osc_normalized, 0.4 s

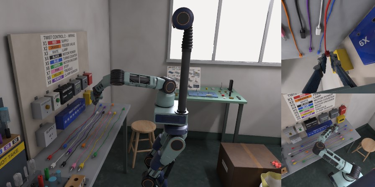R 643 -255 103, 35 -68 -64, 90 44 2, 15. Base. Camera 44 1430 744, 11 -95 -30, -99 -12 2

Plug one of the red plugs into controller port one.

[-0.189, 0.372, 0.433, -0.009, 0.007, 0.288, 1.00, 0.000, 0.000, 0.000]
